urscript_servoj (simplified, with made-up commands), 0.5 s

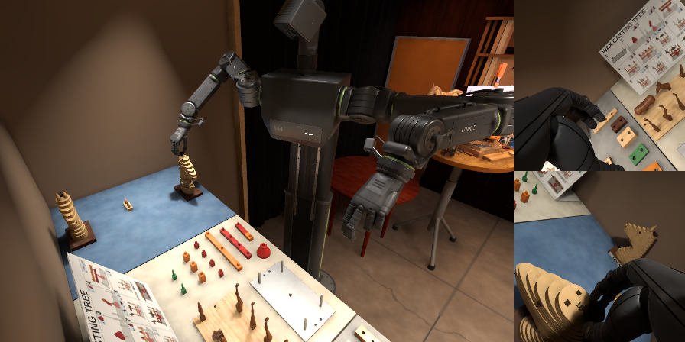R joints 72 138 -116 113 130 -20 -58, 144 -559 230, -1 0 -100, 100 -9 -1, 24, tips 11 22 104, 20 59 105, 5 59 105, -8 36 47, -18 35 43. L joints 124 75 -118 113 90 -55 17, 501 301 421, 0 0 -100, -92 39 0, 53, tips 12 -7 105, 20 -72 105, 5 -72 105, -8 -33 55, -18 -33 50. Torso joints 930. Base. Camera 947 326 789, -74 -44 -51, -50 87 -2
right: servoj([1.2512, 2.4146, -2.0183, 1.9755, 2.2674, -0.3532, -1.0144])
right: rq_move(180)
right: set_thumb([0.011, 0.022, 0.104])
right: set_index([0.020, 0.059, 0.105])
right: set_middle([0.005, 0.059, 0.105])
right: set_ring([-0.008, 0.036, 0.047])
right: set_little([-0.018, 0.035, 0.043])
left: servoj([2.1557, 1.3040, -2.0543, 1.9761, 1.5645, -0.9651, 0.2900])
left: rq_move(88)
left: set_thumb([0.012, -0.007, 0.105])
left: set_index([0.020, -0.072, 0.105])
left: set_middle([0.005, -0.072, 0.105])
left: set_ring([-0.008, -0.033, 0.055])
left: set_little([-0.018, -0.033, 0.050])
set_torso([0.930])
set_base([0.000, 0.000, 0.0000])

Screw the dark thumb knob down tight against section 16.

right: servoj([1.5046, 2.1469, -1.9825, 1.5552, 2.2603, -1.3360, -2.0352])
right: rq_move(175)
right: set_thumb([0.011, 0.020, 0.104])
right: set_ring([-0.008, 0.035, 0.048])
right: set_little([-0.018, 0.034, 0.044])
left: servoj([2.1662, 1.3029, -2.0637, 1.9759, 1.5670, -0.9650, 0.2894])
left: rq_move(89)
left: set_thumb([0.012, -0.006, 0.105])
left: set_ring([-0.008, -0.034, 0.056])
left: set_little([-0.018, -0.033, 0.049])
set_torso([0.929])
set_base([0.000, 0.000, -0.0002])
